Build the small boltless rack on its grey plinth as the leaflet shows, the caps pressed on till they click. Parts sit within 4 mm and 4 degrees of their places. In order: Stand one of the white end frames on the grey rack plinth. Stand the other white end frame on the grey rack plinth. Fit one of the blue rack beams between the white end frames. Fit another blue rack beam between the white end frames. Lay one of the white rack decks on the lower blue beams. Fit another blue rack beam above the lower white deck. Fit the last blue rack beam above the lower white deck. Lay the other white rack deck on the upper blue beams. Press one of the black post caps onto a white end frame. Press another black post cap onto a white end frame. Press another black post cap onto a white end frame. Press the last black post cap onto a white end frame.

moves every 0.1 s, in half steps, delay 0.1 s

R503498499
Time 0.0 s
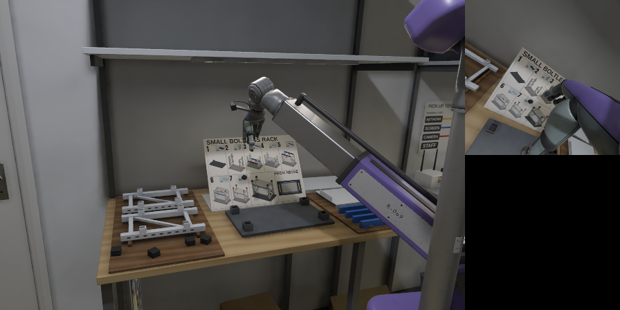C514 R519561546500600500487500599093t515490622i521603619m504605623r487605619l472601598e544524506

R508512501500502500500t500504500i500497501m500496500r500496500l500498501
R516536503500504500500t500507500i500494502m500493500r500493500l500495503
R526566509500508500500t500510500i500491503m500490500r500490500l500493504
R536588513500510500500t500511500i500490503m500489500r500490500l500494503
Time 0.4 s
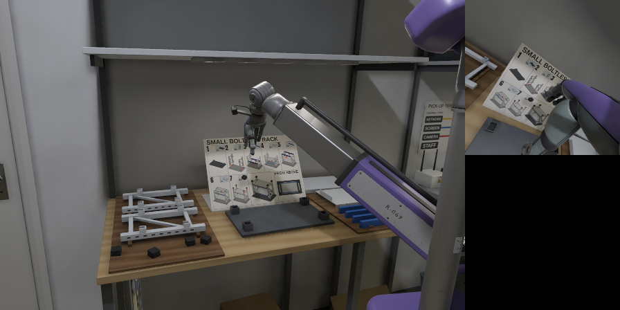C514 R521567547500600500489500599090t515495622i521599620m504600623r488600620l472598600e545528506

R542602515500512500500t500511500i500489502m500489500r500489500l501493503
R544606513500512500500t500511500i500489501m500489500r500489500l501492503
R544606513500512500500t500510500i500489501m500489500r500489500l501491503
R543608515500514500500t500507500i500490500m500488500r500489500l500490503
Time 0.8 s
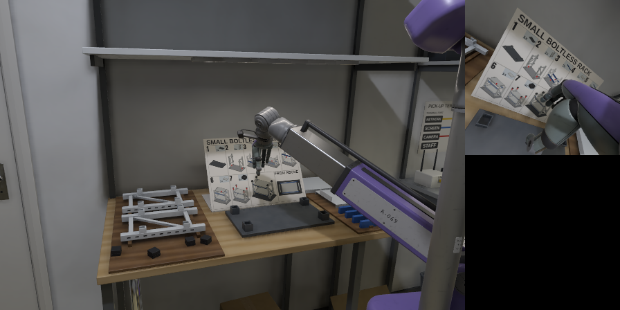C514 R530591550500600500498500600060t515510622i521584623m504585623r488585620l472588605e552551508

R542604515500514500500t500506500i500489500m500488500r500489500l500491502
R542604515502512501500t500505500i500490500m500488500r500489500l500491502
R537590511502510501500t500506500i500495500m500495500r500495500l500491501
R529566508500508500500t500507500i500495500m500495500r500494500l500492501
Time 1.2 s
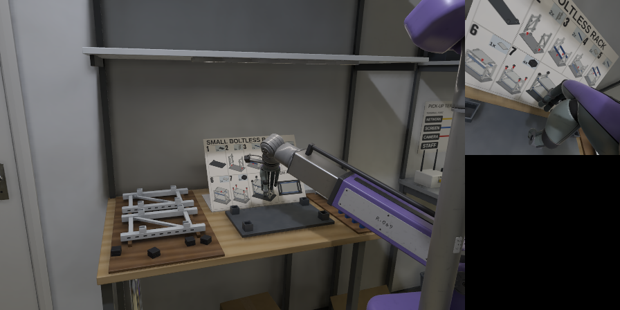C514 R538613554500600500507500600040t515517622i521573623m504571623r488573620l472576607e558570509

R518538504t500508500i500496500
R508514501t500508500
Rt501510497i500492499m500495499
Rt500501500i500499500m500499500
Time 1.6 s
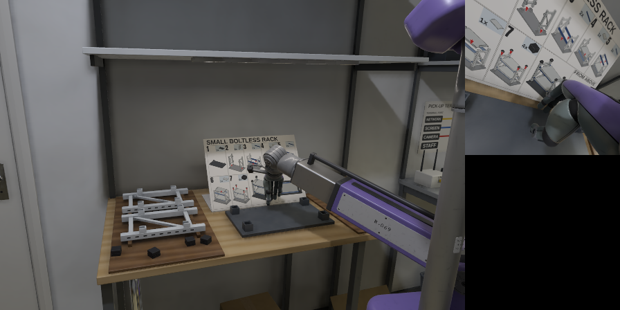C514 R540618554500600500509500600029t515525622i521569623m504569623r488569620l472571608e559574510

R502498501t500503499i500499500m500499500
Rt499498501i500503500m500502500
Ri500502500
R503496499
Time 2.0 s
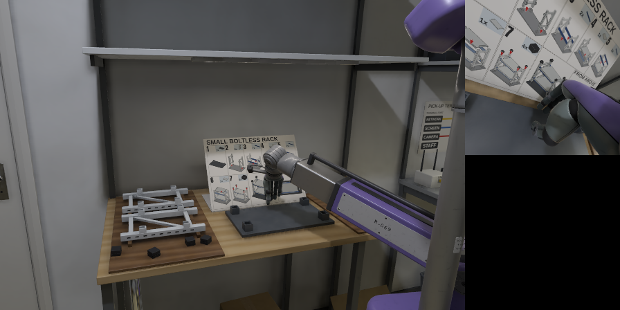C514 R540618554500600500509500600026t515527622i521568623m504568623r488569620l472571608e559574510

R504496499
hold
hold
hold
R503494499
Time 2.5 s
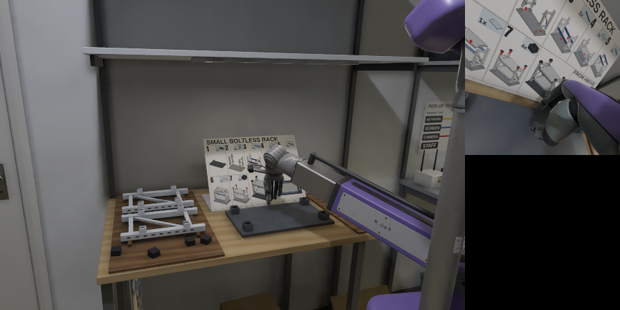C514 R540618554500600500509500600027t515527622i521568623m504569623r488569620l472571608e560574510

R503486499e496490499
R501476498e498478499
R501464498e496466499
R503454499e498456499
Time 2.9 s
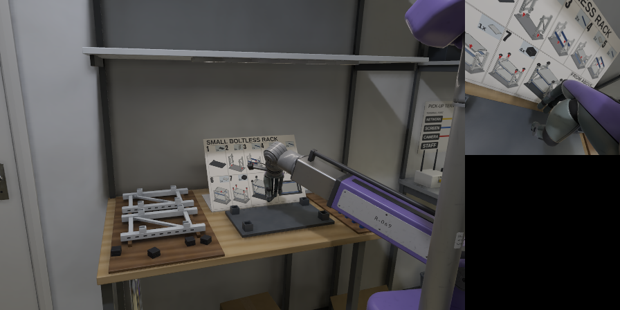C514 R540613554500600500509500600027t515527622i521568623m504569623r488569620l472571608e560570510

R502444501e497448501
R502444501e497448501
R503450499e498452499
R503452499e498454499
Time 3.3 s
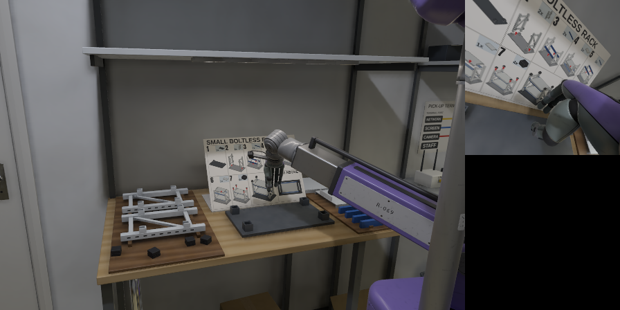C514 R540603554500600500509500600027t515527622i521568623m504569623r488569620l472571608e560559510

R503452499e498454499
R503448499e498452499
R503456499e496460499
R502458501e497460501
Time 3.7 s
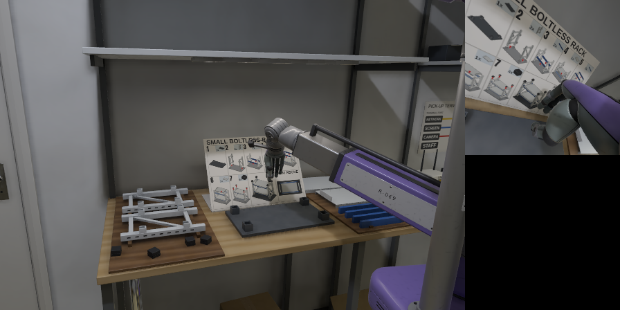C514 R540594554500600500509500600027t515527622i521568623m504569623r488569620l472571608e560551510

R502456501e497458501
R503454499e498456499
R503452499e497454497
R503452499e496456499
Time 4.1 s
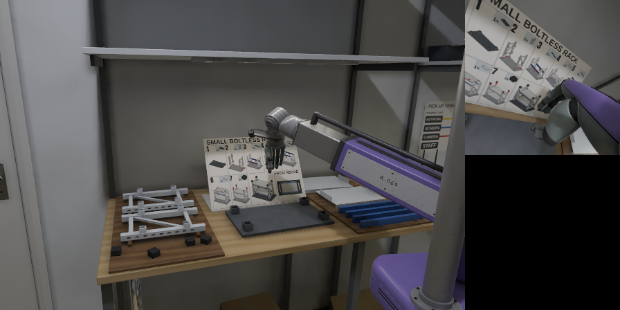C514 R540584554500600500509500600027t515527622i521568623m504569623r488569620l472571608e560540510

R503454499e498456499
R503452499e496456499
R503456499e498458499
R503460499e498462499
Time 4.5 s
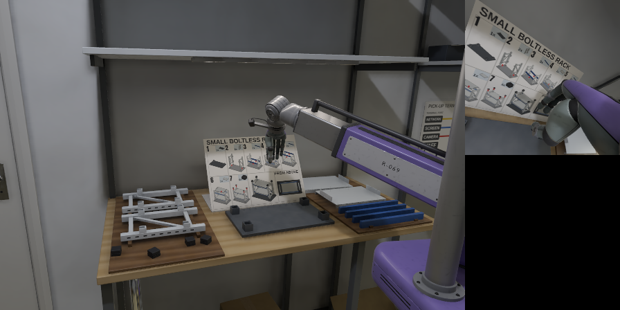C514 R540574554500600500509500600027t515527622i521568623m504569623r488569620l472571608e560531510

R503466499e498466499
R503476499e498478499
R502488501
hold
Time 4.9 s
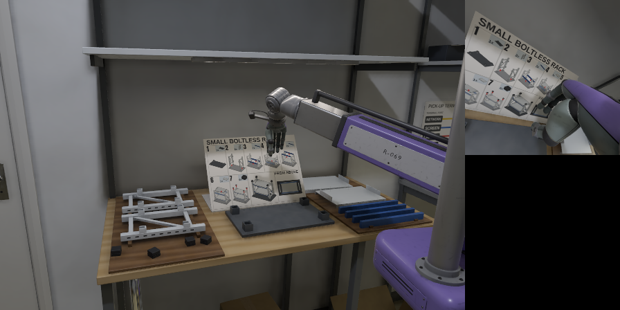C514 R540570554500600500509500600027t515527622i521568623m504569623r488569620l472571608e560526510

hold
hold
hold
R503496499 B499503500
B497509500
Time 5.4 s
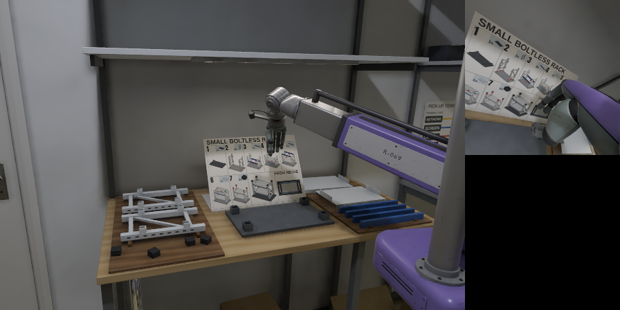C514 R540570554500600500509500600027t515527622i521568623m504569623r488569620l472571608e559526510

B495516500
B494522500
B492528500
B490534500
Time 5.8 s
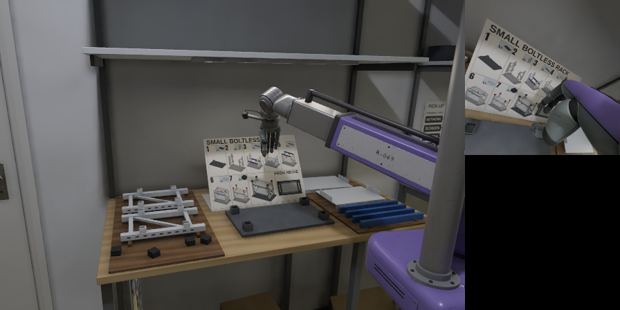C514 R531570551500600500509500600027t515527622i521568623m504569623r488569620l472571608e550526506

B488540500
B487545500
B485550500
B484552500
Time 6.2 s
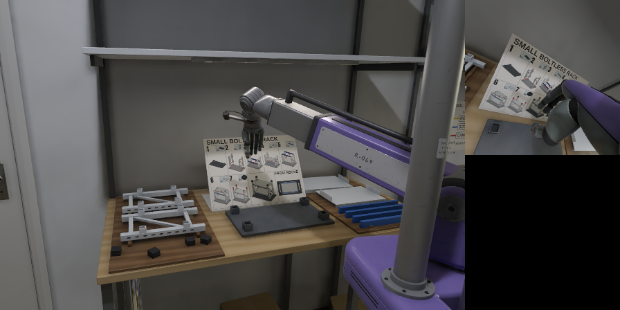C514 R513570543500600500509500600027t515527622i521568623m504569623r488569620l472571608e532526498

B484555500
B483558500
B482560500
B482561500
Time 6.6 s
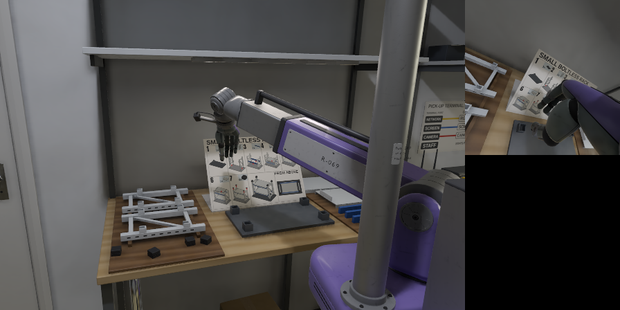C514 R490570532500600500509500600027t515527622i521568623m504569623r488569620l472571608e509526487

B483560500
R504498499 B483560500
B483557500
B483555500
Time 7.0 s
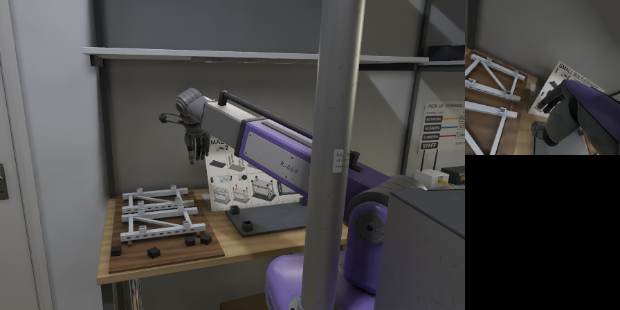C514 R465570521500600500509500600027t515527622i521568623m504569623r488569620l472571608e485526477

B484551500
B486548500
B488543500
B489538500
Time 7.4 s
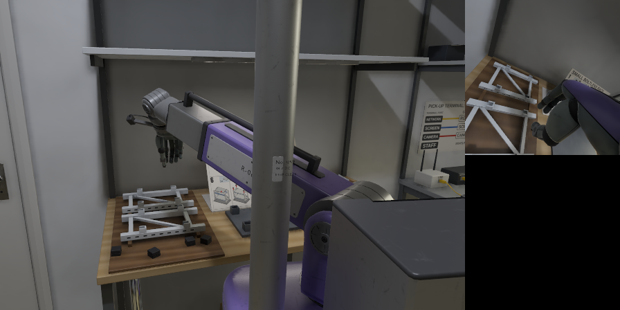C514 R446570512500600500509500600027t515527622i521568623m504569623r488569620l472571608e465526468

B490532500
B492526500
B494520500
B496514500
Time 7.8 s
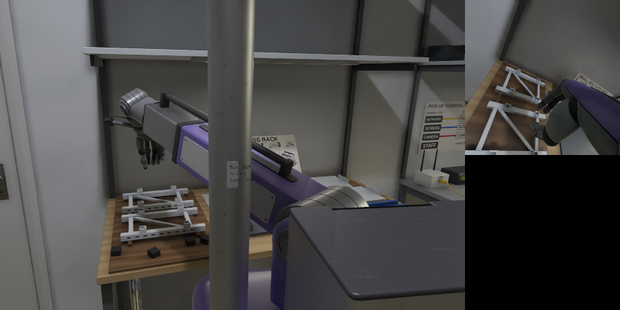C514 R435570507500600500509500600027t515527622i521568623m504569623r488569620l472571608e454526463

hold
hold
hold
hold
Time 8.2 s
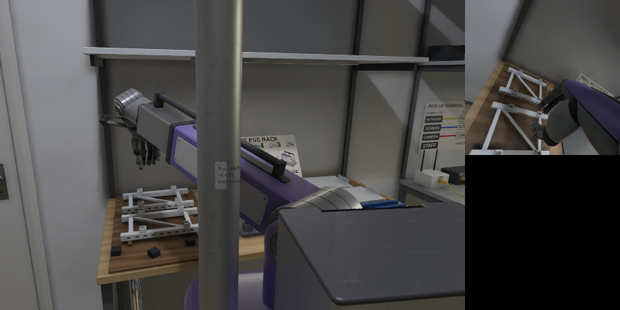C514 R434570507500600500509500600027t515527622i521568623m504569623r488569620l472571608e453526462

hold
hold
hold
R510520501500502500500
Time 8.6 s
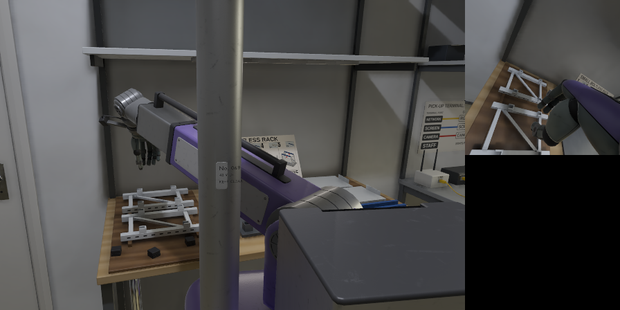C514 R433570507500600500509500600027t515527622i521568623m504569623r488569620l472571608e452526462

R515546505500504500500
R525576509500506500500
R530594511500508500500
R534606512500510500500
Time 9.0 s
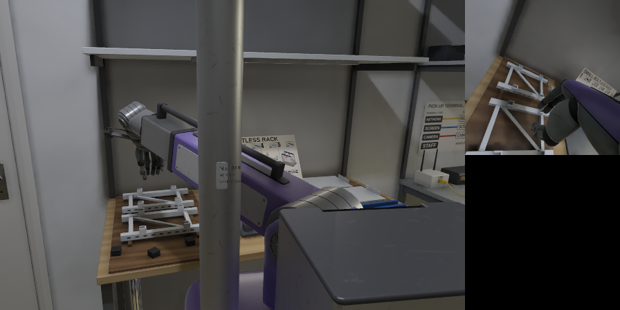C514 R437584509500600500513500599027t515527622i521568623m504569623r488569620l472571608e455538463

R531604513500510500500
R530602512500508500500
R528598510502508501500
R520580505
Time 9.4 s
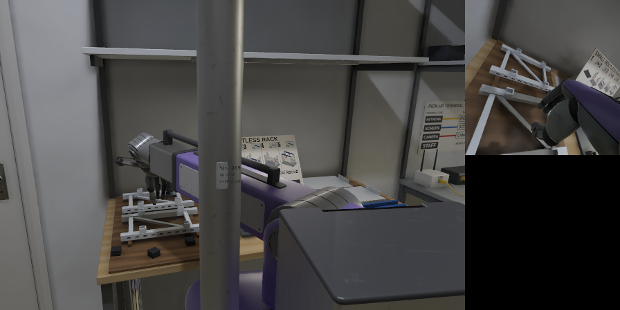C514 R443606511500600500519500598027t515527622i521568623m504569623r488569620l472571608e459556465

R510556501
R504526499
hold
R503498499
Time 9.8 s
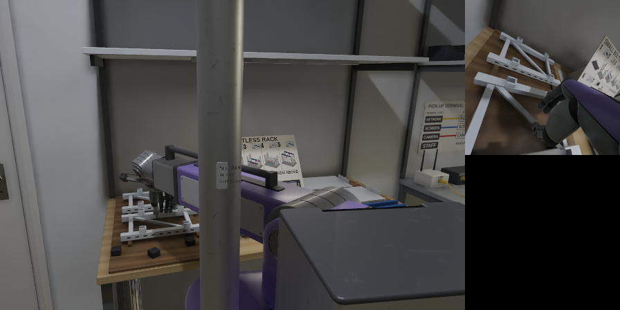C514 R444614512500600500520500598027t515527622i521568623m504569623r488569620l472571608e460563465

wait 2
R503514499500502500500
R503528499
R502534501
R502530501
